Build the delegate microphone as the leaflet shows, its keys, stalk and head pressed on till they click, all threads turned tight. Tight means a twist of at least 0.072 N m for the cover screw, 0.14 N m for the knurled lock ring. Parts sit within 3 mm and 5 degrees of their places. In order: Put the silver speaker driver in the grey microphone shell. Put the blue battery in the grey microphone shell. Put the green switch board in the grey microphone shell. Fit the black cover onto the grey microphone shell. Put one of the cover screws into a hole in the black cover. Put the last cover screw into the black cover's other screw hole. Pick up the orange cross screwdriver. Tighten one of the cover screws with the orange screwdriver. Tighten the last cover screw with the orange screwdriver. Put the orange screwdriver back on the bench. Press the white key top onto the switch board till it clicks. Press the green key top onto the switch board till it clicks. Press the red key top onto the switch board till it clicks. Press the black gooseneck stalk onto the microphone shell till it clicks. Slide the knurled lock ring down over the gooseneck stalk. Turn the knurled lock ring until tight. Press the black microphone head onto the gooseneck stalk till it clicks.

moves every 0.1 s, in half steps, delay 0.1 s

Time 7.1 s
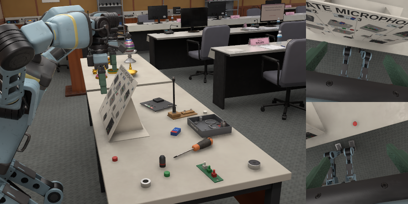C519 R452577509500600499522499402110e405529448 L449580604499600500522501402110e401544661

hold
R500496500 L500496500
R500486500e494482502 L500486500e512510502
R498472501e489464505 L497470499e518510501
R498460501499500498500e487454505 L498460501e514496498
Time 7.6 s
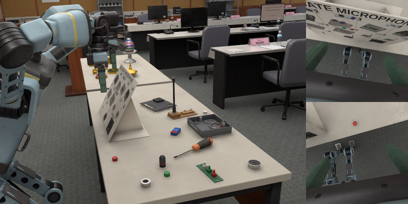C519 R452575509500600499522499402110e405528449 L449577604499600500522501402110e402544661

R499450498e487452505 L498450501e510486494
R499446498e490450506 L499446498501500497500e510480492
R500450500502500499500e490450506 L499450498e505474491
R500458500e491454504 L500458500e502470495
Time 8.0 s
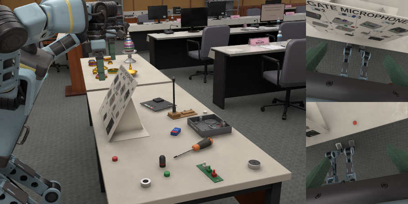C519 R452564509501600499522499403110e402517450 L448566604501600501522501402110e404542660

R498460501e493454503 L500460500e500470494
R498458501e493452505 L500458500e498468494
R500456500e491450506 L500456500e496464495
R499456498499500498500e491450506 L498456501e495464493
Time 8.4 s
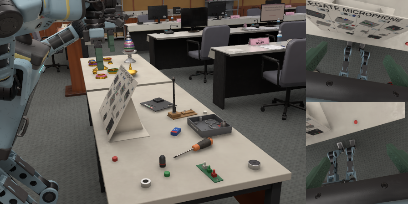C519 R451555509501600500522500403110e400507451 L448557604501600501522501402110e404535658

R499458498e491452504 L498458501e493464494
R500460500e493452505 L499460498e493464492
R500458500e491450506 L499458498e492462490
R500460500e492450507 L500460500e490462491
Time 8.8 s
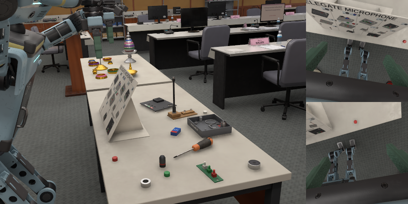C519 R451546509502600500522499403110e398496452 L448547604501600501522501402110e403527657

R500462500e492450507 L501462502e487464490
R502468499e494452511 L503470501e487468488
R504480500499500503500e498456512 L504482500e487474488
R505498502 L505500502499500503500
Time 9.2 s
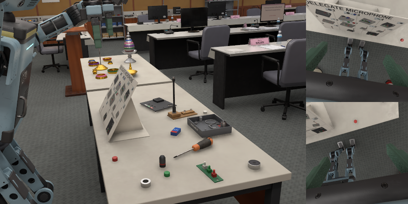C519 R451538509502600499522499403110e396486454 L448540604501600501522501402110e401519654

R505506502 L504506500499500503500
hold
hold
R496492500500500500500
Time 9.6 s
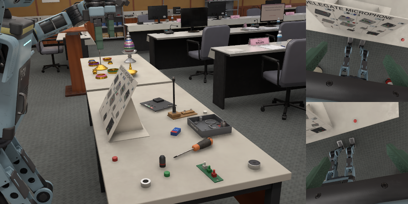C519 R453539509500600499522499403110e398483455 L449541604499600500522501402110e400519653

hold
R500498500
R501496497502502499500
R501496491
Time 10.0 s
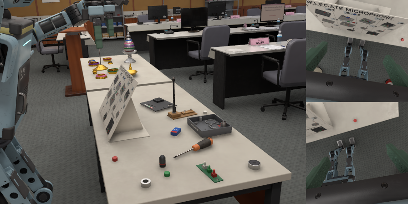C519 R452539509500600499522499402110e397483455 L449541604499600500522501402110e400518653

R498496486504504498500 L500498500
R500494483506506498500e485500484 L500498500
R500494478507508497500e480498482
R500494474507510497500e476500477
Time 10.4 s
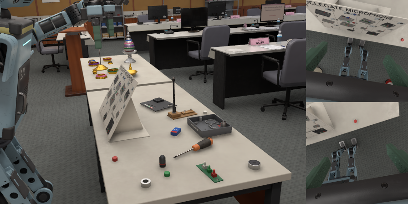C519 R452538506501600502519502402110e396484453 L449540604499600500522501402110e400518653

R500496468509512496500e476506473
R499494466511512495500e472510468
R498494464513512495500e469512465
R497496460514514497500e468514463
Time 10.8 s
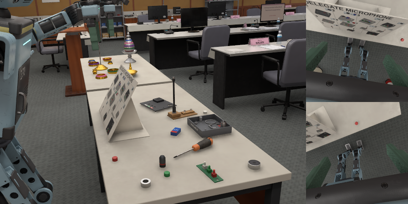C519 R452537499504599510510509401110e390485447 L449541604499600500522501402110e400518653

R495498461516516498500e465518460
R495502461518516497500e464522459
R495504461520516496500e463528457
R494506464523514497500e462534455
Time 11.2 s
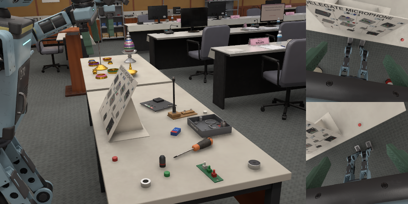C519 R451537491508597522499522402110e383489438 L449540604499600500522501402110e400518653

R491512467525514498500e465540456
R492514471527514498500e465544456
R493514477527514498500e468550457
R492518486530512499500e473556459
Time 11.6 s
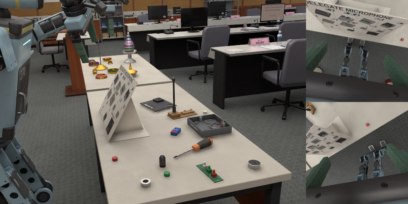C519 R450539484513591539490540409110e375497429 L449540604499600500522501402110e400518653

R493522494532510500500e478560461
R494522502532508500500e483564464
R496524512533506502500
R496526523534502504500
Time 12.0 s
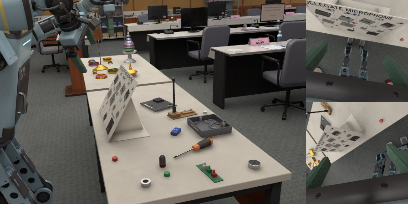C519 R448544483517579559484561422110e370510420 L449540604499600500522500402110e400518653

R497522529531500502500e504570477
R493520531527498504500e510568483
R492520529521494504500e516566487
R492524527513492506500e523562493
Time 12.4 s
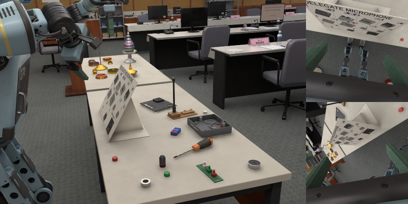C519 R447549489514565575482576438110e371525415 L449540604499600500522501402110e400518653

R491524525507490506500e527554498
R490526523501488508500e533548502
R492522527499486507500e536542503
R491522532498484505500
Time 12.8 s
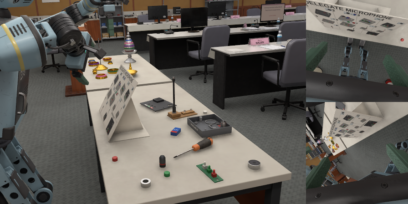C519 R445554495505562578483578439110e377537414 L449540604499600500522501402110e400518653

R490522534495482504500
R491518536491482504500e548526513
R492514538490482502500e551516518
R491512541487480501500e551506520
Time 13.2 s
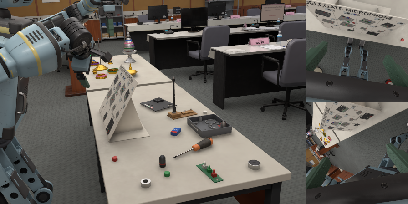C519 R444558502494565576489575435110e386544416 L449540604499600500522501402110e400518653

R491514541483480500500e552502522
R493510535482482499500e548492524
R493508531481484497500e547488526
R493504526481484495500e543484526
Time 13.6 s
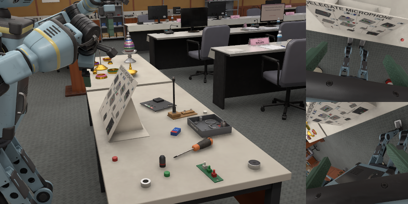C519 R442561510484574565499566425110e397544422 L449540604499600500522501402110e400518653

R493506525479486496500e541478527
R496502521476488495500e539472527
R498502516475488493500e535468527
R499498513475490493500e530464527
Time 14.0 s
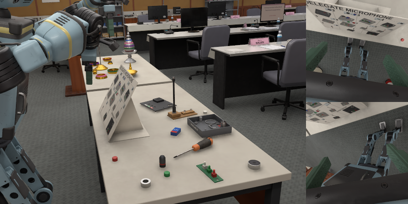C519 R441562515481584550510553415110e406540427 L449541604499600500522501402110e400518653

R501498508475492493500e526462526
R502498504477492490500e521462524
R503496501477494490500e519462525
R504494500477496490500e515464522
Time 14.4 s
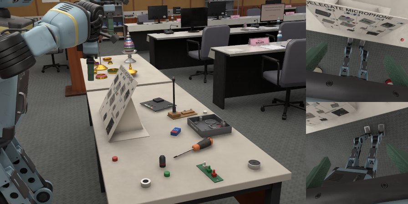C519 R441561516485593533518536408110e412532433 L449540604499600500522501402110e400518653

R506492498478496489500e511460521
R505492496479498491500e508462520
R505492491482500492500e506466519
R506490493484500492500e502468514
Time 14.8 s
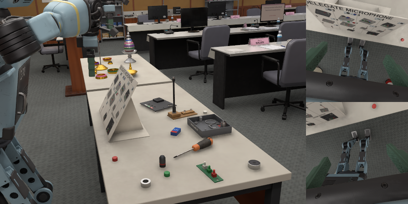C519 R442560515491598517522519404110e414524438 L449540604499600500522501402110e400518653

R505494491484500492500e502470514
R505492491484500492500e501474513
R505492491487500494500e501476513
R504490494491500495500e497478510
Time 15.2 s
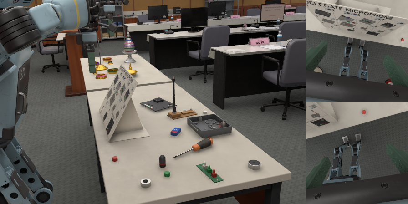C519 R443558514497600506522506403110e415517441 L449540604499600500522501402110e400518653

R502496495492500497500e500486506
R503496497494500496500
R503498497497500497500
hold
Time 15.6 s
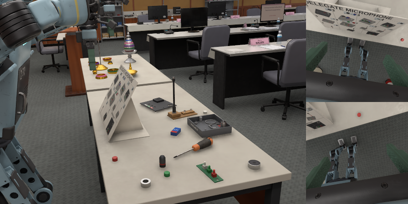C519 R444557513500600501522501403110e414514442 L449540604499600500522501402110e400518653

R500498500
hold
hold
hold
R504512483498504501460
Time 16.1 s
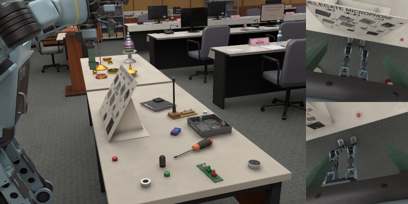C519 R444557513500600500522501403110e414514442 L449540604499600500522501402110e400518653

R507526463498506501460
R512544435500508500461
R519556413500512500500e460546443
R520564401500514500500e453550443
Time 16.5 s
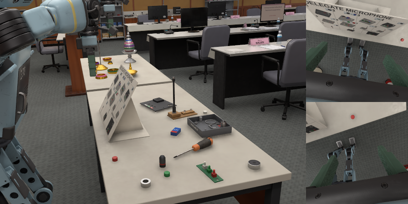C519 R446563503500600500517500402071e411518437 L449540604499600500522500402110e400518653

R522566400499514498500e450554447
R522568400499514498500e451554453
R521564399499514498500
R521568399498514501500
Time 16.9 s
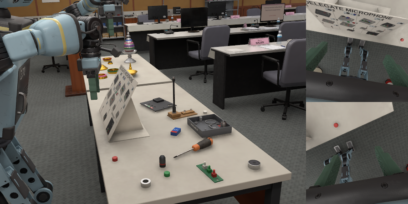C519 R451577481500600500507500400068e401530425 L449540604500600500522500402110e400518653

R521568399498516501500
R521566399499516498500
R521566399499514498500
R521566399500514500500
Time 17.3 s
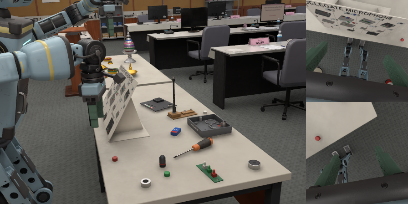C519 R456592459500600500495500400068e391539419 L449540604499600500522501402110e400518653

R521566399498514501500
R521566399497514499500
R522566400499514498500
R522566400499516498500
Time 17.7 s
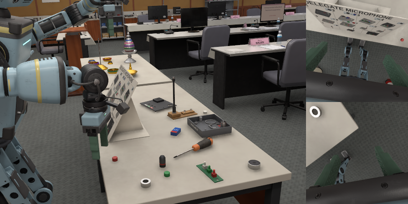C519 R460606438500600500485500401068e387543417 L449540604499600500522501402110e400518653

R522566400499516498500
R524566400497514499500
R524564400497514499500
R524562404499514498500
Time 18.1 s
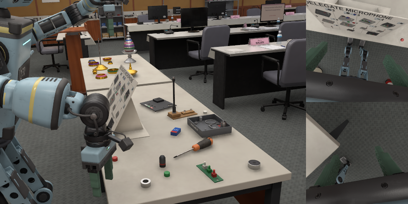C519 R465621416500600500474499403068e390545418 L449540604499600500522501402110e400518653

R522558411499512498500e558512531
R517542435499510498500
R513524462
R507512484
